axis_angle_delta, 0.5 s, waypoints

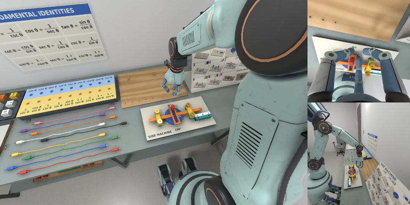R 427 0 115, 0 0 -100, -32 -95 0, 24, tips 0 -21 146, 17 10 146, -17 10 146. Base. Camera 44 194 635, 53 -13 -84, -24 -97 0

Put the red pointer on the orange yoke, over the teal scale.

position: 16.0 -3.5 -0.3; rotation: 0.00 -0.01 -1.00 35.9; gripper: 2.5; thumb: 0.0 0.0 0.0; index: 0.1 0.1 0.0; middle: -0.1 0.1 0.0
base: 0.0 0.0 0.0
